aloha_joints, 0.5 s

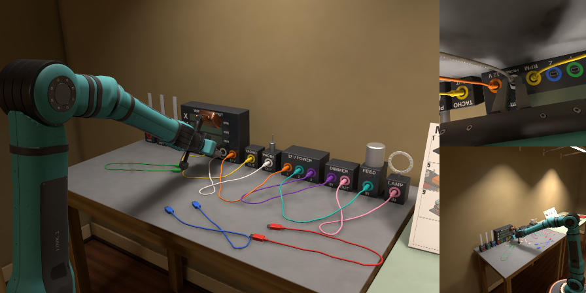R joints -32 5 115 -77 10 83, 744 381 44, 79 29 -54, -35 94 0, 11. Camera 23 -783 561, 50 80 -34, 84 -54 -3
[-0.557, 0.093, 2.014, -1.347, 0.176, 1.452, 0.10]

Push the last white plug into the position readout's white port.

[-0.552, 0.113, 1.989, -1.319, 0.173, 1.422, 0.00]
